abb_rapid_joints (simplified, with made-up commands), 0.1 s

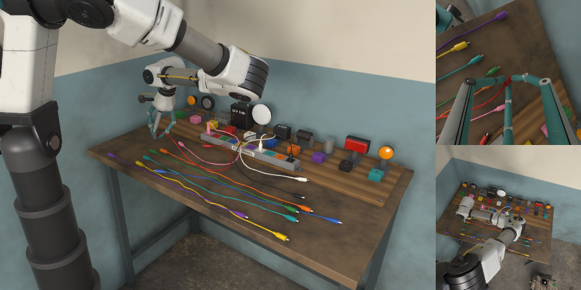R joints 42 47 -71 111 54 -63 61, 527 -113 55, 18 32 -93, 98 -3 18, 11, tips 0 -11 199, 12 7 199, -9 5 199. Torso joints 497. Base. Camera -589 -516 608, 88 13 -46, 14 -99 -1
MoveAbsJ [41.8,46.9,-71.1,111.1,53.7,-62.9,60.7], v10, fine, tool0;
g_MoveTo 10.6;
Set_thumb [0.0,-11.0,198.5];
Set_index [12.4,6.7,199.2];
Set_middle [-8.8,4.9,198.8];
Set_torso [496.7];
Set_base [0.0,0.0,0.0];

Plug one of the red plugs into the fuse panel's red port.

MoveAbsJ [41.8,46.9,-71.1,111.1,53.8,-63.0,60.7], v10, fine, tool0;
g_MoveTo 0.0;
Set_thumb [0.0,-1.5,195.5];
Set_index [-2.4,-1.3,193.4];
Set_middle [5.1,-2.4,193.4];
Set_base [0.0,0.1,0.0];
